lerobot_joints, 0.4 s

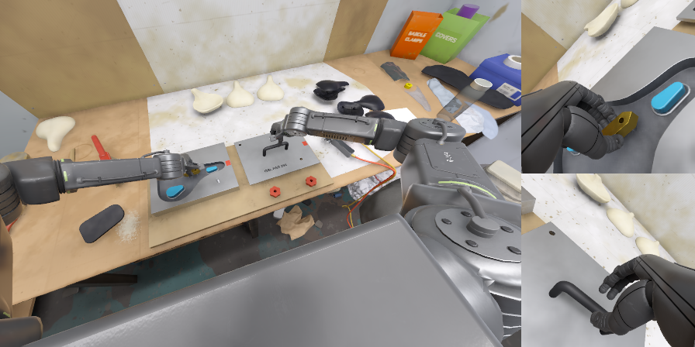R joints 62 54 -82 102 39 -56 58, 560 -233 109, 0 0 -100, 100 4 0, 25, tips 13 21 104, 20 58 105, 5 58 105, -9 34 55, -18 33 50. L joints 87 32 -123 99 34 -52 99, 551 124 67, 1 0 -100, -100 -1 -1, 12, tips 13 -26 104, 20 -51 105, 5 -50 105, -8 -36 47, -18 -35 43. Torso joints 732. Camera 120 -22 637, 50 -16 -85, -31 -95 0
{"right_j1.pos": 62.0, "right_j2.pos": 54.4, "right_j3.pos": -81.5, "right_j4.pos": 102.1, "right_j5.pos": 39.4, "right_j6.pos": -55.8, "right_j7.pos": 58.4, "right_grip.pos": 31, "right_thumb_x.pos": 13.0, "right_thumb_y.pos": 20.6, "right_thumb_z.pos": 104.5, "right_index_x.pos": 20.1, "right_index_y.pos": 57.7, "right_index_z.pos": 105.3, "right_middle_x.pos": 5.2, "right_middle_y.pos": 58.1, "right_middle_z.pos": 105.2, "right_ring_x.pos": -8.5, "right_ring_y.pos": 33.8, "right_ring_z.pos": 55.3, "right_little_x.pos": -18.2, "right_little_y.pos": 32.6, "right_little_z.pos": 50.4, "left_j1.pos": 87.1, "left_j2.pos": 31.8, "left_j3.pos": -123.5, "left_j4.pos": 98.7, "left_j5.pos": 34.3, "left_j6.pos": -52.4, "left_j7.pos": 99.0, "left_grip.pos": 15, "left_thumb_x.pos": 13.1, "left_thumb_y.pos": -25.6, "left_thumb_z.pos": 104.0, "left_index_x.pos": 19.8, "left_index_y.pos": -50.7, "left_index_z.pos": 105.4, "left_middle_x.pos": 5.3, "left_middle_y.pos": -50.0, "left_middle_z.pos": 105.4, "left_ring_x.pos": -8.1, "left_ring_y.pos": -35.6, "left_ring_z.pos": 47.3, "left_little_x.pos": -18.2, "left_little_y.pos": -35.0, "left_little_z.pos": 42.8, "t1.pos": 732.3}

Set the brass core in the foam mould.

{"right_j1.pos": 62.0, "right_j2.pos": 54.5, "right_j3.pos": -81.5, "right_j4.pos": 102.1, "right_j5.pos": 39.4, "right_j6.pos": -55.8, "right_j7.pos": 58.4, "right_grip.pos": 30, "right_thumb_x.pos": 12.8, "right_thumb_y.pos": 20.9, "right_thumb_z.pos": 104.5, "right_index_x.pos": 20.2, "right_index_y.pos": 57.2, "right_index_z.pos": 105.3, "right_middle_x.pos": 5.2, "right_middle_y.pos": 57.7, "right_middle_z.pos": 105.7, "right_ring_x.pos": -8.6, "right_ring_y.pos": 33.8, "right_ring_z.pos": 55.3, "right_little_x.pos": -18.0, "right_little_y.pos": 32.6, "right_little_z.pos": 50.6, "left_j1.pos": 85.2, "left_j2.pos": 31.3, "left_j3.pos": -123.5, "left_j4.pos": 97.4, "left_j5.pos": 32.1, "left_j6.pos": -52.0, "left_j7.pos": 99.7, "left_grip.pos": 0, "left_thumb_x.pos": 13.1, "left_thumb_y.pos": -38.6, "left_thumb_z.pos": 100.1, "left_index_x.pos": 18.7, "left_index_y.pos": -43.9, "left_index_z.pos": 103.2, "left_middle_x.pos": 4.8, "left_middle_y.pos": -42.4, "left_middle_z.pos": 102.2, "left_ring_x.pos": -8.2, "left_ring_y.pos": -35.7, "left_ring_z.pos": 47.1, "left_little_x.pos": -17.7, "left_little_y.pos": -34.2, "left_little_z.pos": 43.4, "t1.pos": 732.4}
